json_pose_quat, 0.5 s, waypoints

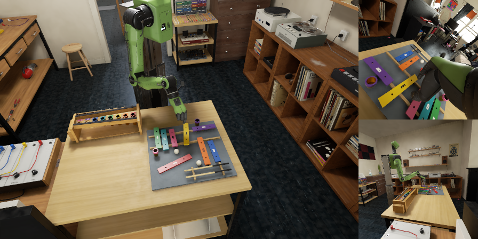R 477 -242 138, 0 2 -100, 94 -33 -1, 25, tips 15 19 124, 15 75 125, 6 43 74, -10 40 66. Base. Camera 1130 -896 981, -53 51 -68, 72 69 -3
{"arm": {"position": [0.477, -0.242, 0.138], "rotation": [0.010, -0.815, -0.580, -0.004], "gripper": 0.025, "thumb": [0.015, 0.019, 0.124], "index": [0.015, 0.075, 0.125], "middle": [0.006, 0.043, 0.074], "ring": [-0.010, 0.040, 0.066]}, "base": [0.000, 0.000, 0.000]}

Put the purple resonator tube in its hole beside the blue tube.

{"arm": {"position": [0.491, -0.122, 0.075], "rotation": [0.001, -0.673, -0.740, -0.001], "gripper": 0.024, "index": [0.015, 0.074, 0.125], "middle": [0.006, 0.044, 0.074], "ring": [-0.010, 0.040, 0.065]}}
